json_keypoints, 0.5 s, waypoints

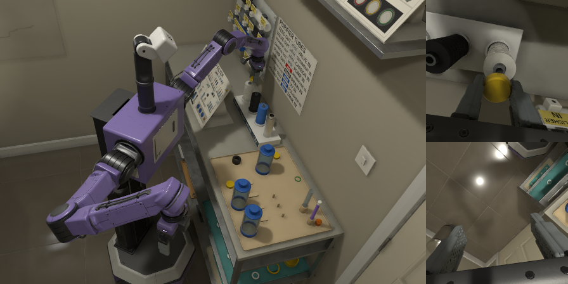R 380 -409 400, 0 0 -100, 0 100 0, 94. L 266 759 194, 0 0 -100, -64 77 0, 39. Base. Camera 644 -883 1366, -23 66 -72, 91 40 7
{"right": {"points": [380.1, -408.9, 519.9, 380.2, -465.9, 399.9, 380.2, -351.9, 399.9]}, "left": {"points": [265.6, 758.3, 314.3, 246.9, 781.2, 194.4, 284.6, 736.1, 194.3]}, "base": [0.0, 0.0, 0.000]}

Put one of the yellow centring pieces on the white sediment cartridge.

{"left": {"points": [260.7, 754.0, 310.8, 245.3, 773.1, 190.9, 276.5, 735.7, 190.8]}}
